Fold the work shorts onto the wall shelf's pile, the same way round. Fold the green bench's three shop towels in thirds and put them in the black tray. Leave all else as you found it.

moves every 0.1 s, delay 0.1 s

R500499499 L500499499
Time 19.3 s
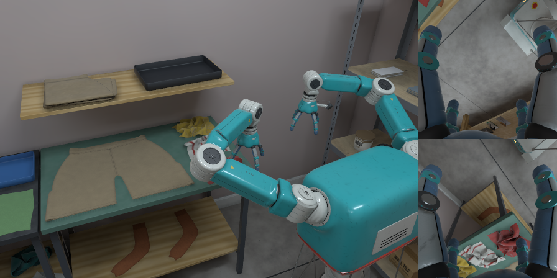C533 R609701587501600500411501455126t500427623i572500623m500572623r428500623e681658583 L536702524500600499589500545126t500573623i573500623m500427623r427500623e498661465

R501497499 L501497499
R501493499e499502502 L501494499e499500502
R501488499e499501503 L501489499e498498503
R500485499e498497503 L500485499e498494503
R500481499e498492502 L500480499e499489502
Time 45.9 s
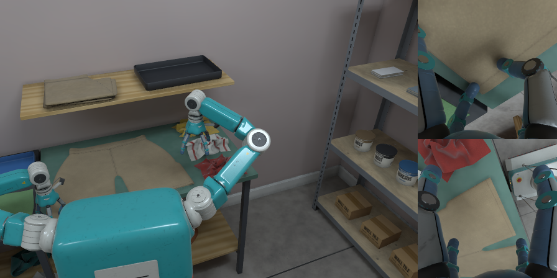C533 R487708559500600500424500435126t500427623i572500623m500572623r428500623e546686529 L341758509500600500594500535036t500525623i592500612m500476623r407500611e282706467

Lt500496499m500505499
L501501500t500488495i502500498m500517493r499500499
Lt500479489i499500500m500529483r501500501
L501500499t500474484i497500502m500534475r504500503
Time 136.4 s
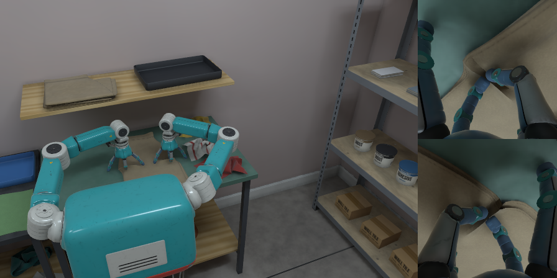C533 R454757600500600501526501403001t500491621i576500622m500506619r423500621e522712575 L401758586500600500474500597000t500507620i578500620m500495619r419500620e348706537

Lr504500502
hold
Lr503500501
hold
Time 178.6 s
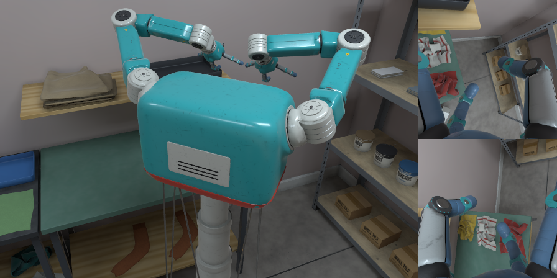C533 R554628571533566567471575441040t500473623i596500609m500527623r404500608e607588524 L505628594533566568529425559040t500526624i596500609m500474623r404500609e415588572

B499492581
B500495578
B501497579
L499499500 B502499577
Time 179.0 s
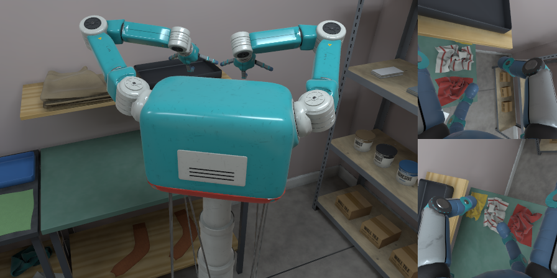C533 R532628578516566573486575435040t500473623i596500609m500527623r404500608e594588545 L479628589516566574514425564040t500526624i596500609m500474623r404500609e397588547

B502502574
B502504570
R500499500 B503507565
B503508560
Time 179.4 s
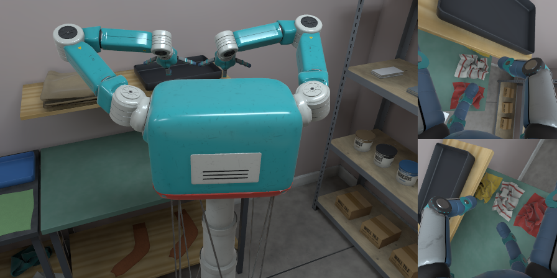C533 R511628581500566575500575434040t500473623i596500609m500527623r404500608e580588562 L457628581500566575500425566040t500526624i596500609m500474623r404500609e385588523

B502510554
B501512546
B500514540
L501499500 B500515534
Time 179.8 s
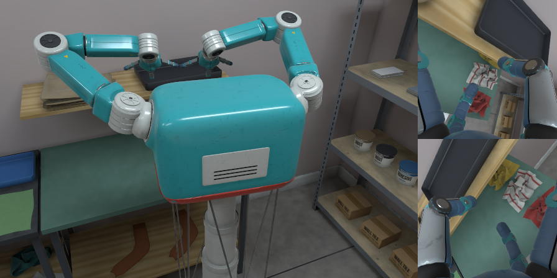C533 R496628581489566574510575435040t500473623i596500609m500527623r404500608e569588571 L443628573489566575490425565040t500526624i596500609m500474623r404500609e381588508

B499517530
B498518522
B498519518
B498520515
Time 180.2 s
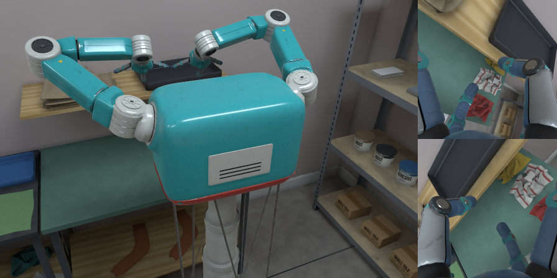C533 R488628581483566573515575436040t500473623i596500609m500527623r404500608e561588577 L435629569483566573485425564040t500526624i596500609m500474623r404500609e380588498

L501498498
R501498499
hold
hold
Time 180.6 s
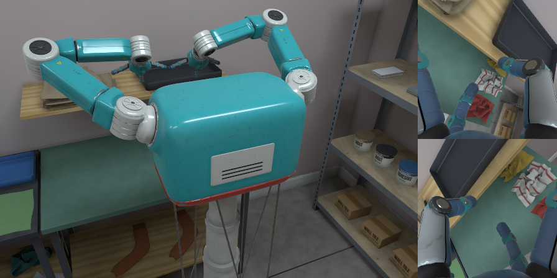C533 R486628580481566573517575436040t500473623i596500609m500527623r404500608e560588578 L434628567481566573483425564040t500526624i596500609m500474623r404500609e380588496

hold
hold
hold
hold
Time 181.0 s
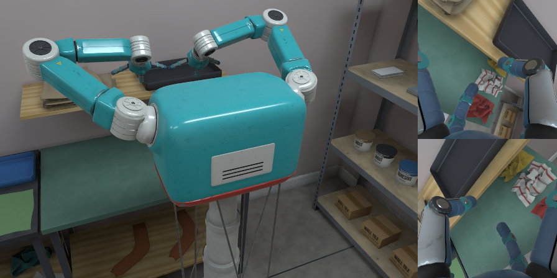C533 R486628580481566572517575436040t500473623i596500609m500527623r404500608e559588578 L434628566481566573483425564040t500526624i596500609m500474623r404500609e380588495

B500500500
R500501499 L500501499e499507502
R500505498e499508500 L500505499e498515503
R501509499e500512501 L501509499e498519504
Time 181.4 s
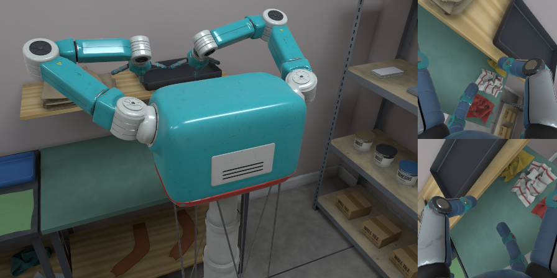C533 R486629580481566572517575436040t500473623i596500609m500527623r404500608e559589578 L434629566481566573483425564040t500526624i596500609m500474623r404500609e379591496

R501511499e500514501 L501511499e498521503
R500514499e500517500 L501514499e498524503
R500518499e500521500 L501517499e499528503
R501520499e500523501 L500520499e499530504
